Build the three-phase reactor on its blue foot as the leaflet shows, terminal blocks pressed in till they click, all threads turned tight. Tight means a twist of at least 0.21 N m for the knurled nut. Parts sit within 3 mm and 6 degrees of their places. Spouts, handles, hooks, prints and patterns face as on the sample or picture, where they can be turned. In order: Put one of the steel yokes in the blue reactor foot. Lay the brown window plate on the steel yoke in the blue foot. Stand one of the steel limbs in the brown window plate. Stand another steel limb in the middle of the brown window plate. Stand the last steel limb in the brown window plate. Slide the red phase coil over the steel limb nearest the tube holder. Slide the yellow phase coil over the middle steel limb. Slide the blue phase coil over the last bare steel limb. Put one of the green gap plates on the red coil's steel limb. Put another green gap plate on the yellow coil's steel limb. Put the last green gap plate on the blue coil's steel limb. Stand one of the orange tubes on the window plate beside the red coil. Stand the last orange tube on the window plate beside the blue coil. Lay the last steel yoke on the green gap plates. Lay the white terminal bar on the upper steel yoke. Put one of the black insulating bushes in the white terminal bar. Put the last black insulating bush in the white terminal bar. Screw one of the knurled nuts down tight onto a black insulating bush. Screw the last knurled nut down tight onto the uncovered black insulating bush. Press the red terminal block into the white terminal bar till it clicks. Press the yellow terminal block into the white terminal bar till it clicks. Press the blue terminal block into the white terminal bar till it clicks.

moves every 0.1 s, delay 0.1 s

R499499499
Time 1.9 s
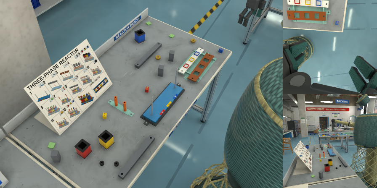C550 R641730574499600500574500567112e751697528

B500500506
B500500521
R498500500 B500500539
B500500552
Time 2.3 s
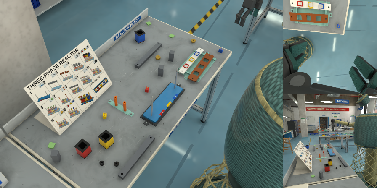C550 R630730574499600500570501571112e742697536

R496500499 B500500555
B500500550
B500500536
B501500517
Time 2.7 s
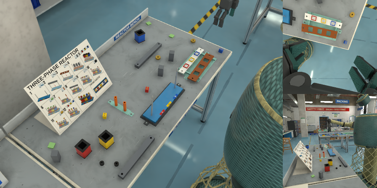C550 R602730572499600500559500581112e718697551

R503499499 B508500498
R504500501 B522500484
B538499474
R497503504 B548499466
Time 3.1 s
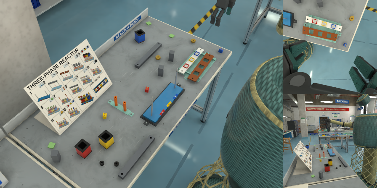C550 R603730578499600500562500578112e718697552

R497501501 B550498465
R500498497 B546499468
B535499476
B520500486
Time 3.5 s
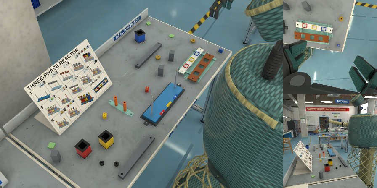C550 R605730592499600500569500572112e718697555

R500499499
hold
hold
hold
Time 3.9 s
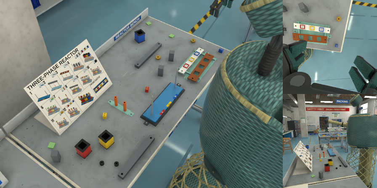C550 R606730593499600500570501572112e718697556

hold
hold
hold
hold
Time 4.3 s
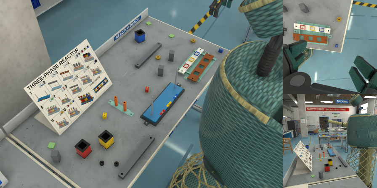C550 R605730593499600500569500572112e718697556

hold
hold
hold
R498499498
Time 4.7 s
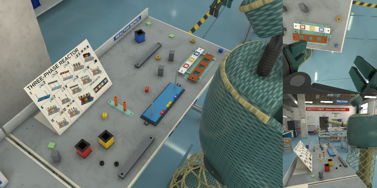C550 R605730593499600500570500572112e718697556

R496499499
R494500499501500500500
R493500499
R491499498502501500500
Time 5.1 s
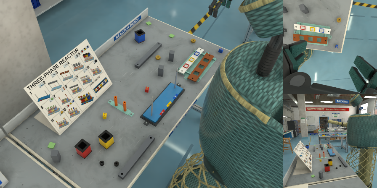C550 R603730593499600501570500572112e717697557

R488499498502501500500
R485500498502501500500
R484500498502501500500
R482500497503501500500
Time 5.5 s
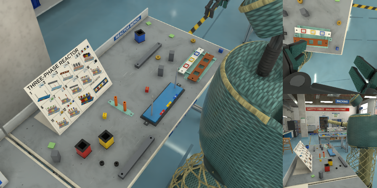C550 R598730592499600504571498570112e713695560

R480500496503500500500
R479500495503501501500
R477500494504501501500
R475500494504501501500
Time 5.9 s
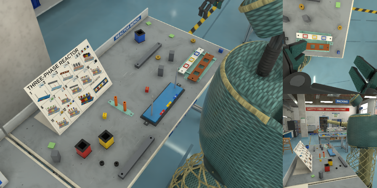C550 R589731591499600509572495569112e706693564

R473500493504501501500
R472500492504501501500
R470500491505501502500
R469500489505501503500
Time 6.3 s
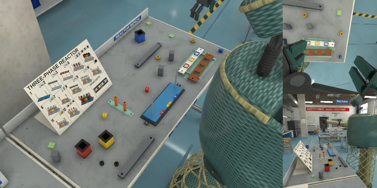C550 R576731588497599515573491568112e697690570

R468501488504501503500
R467501486504501502500
R465501485505501503500
R464501483505500504500e472486511
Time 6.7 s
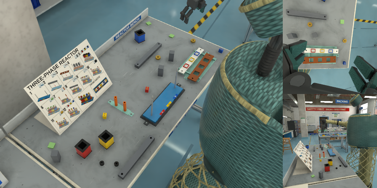C550 R562731582494597522575490566112e685686576

R464501481505500504500
R465501479504500504500
R464503477504500505500
R463503475504500505500
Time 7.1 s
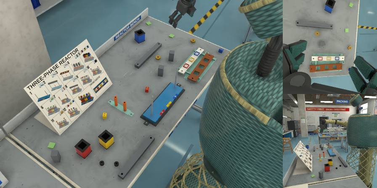C550 R546732573488595529575490565112e671680581

R463503473504500505500
R464503471503499506500e463485506
R465504469503499506500
R466504466503499506500
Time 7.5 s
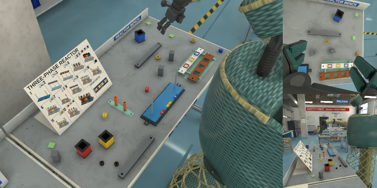C550 R531734561481592534576492565112e654674584

R466505465502499507500e460488503
R467506463501498507500e460486501
R469506461501497507500e459486499
R471507458500497507500e458487497
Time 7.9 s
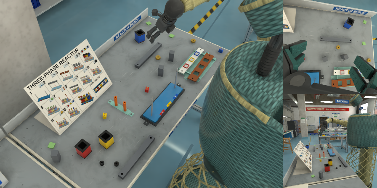C550 R516737545472589535575498566112e636669585

R472508457500497507500e457488496
R473509455499497507500e457488495
R474510453497497507500e456489493
R473512450495496508500e457490492
